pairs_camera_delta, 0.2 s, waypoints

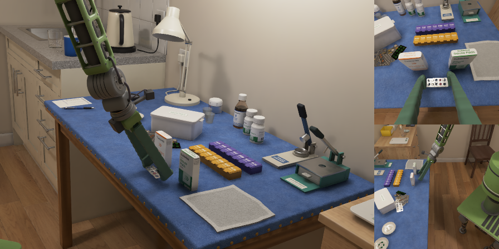R -92 126 1289, 35 72 60, 61 31 -73, 75. Camera 596, 6 -94 -34

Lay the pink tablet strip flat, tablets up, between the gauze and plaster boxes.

position x=+8 y=+11 z=+3 rotation rx=-0.2 ry=+0.3 rz=-0.3 grip=-5
